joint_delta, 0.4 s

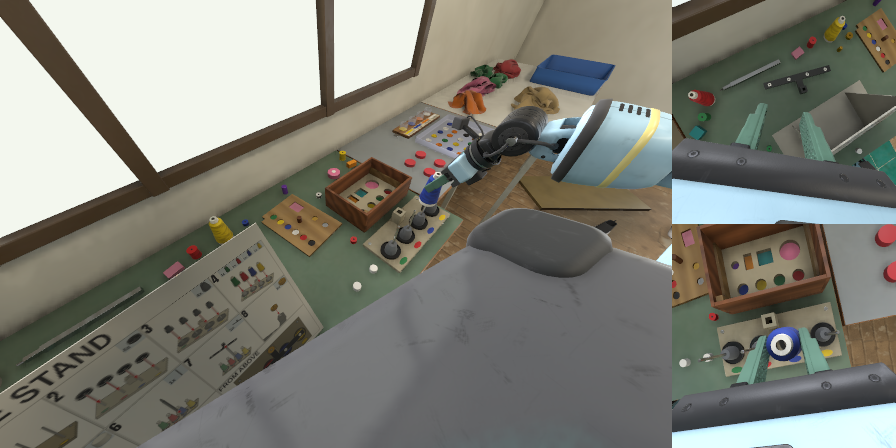R joints 95 99 -82 116 -93 53 2, 424 -500 977, 48 12 -87, 27 -96 1, 38. L joints 121 86 -77 130 -85 78 21, 416 345 1124, 46 -21 -86, -43 -90 0, 42. Torso joints 453. Base. Head -30 50. Camera 152 -38 1364, 56 -32 -77, -50 -87 0

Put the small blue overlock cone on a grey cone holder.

R443477450479449402516463 B500500500
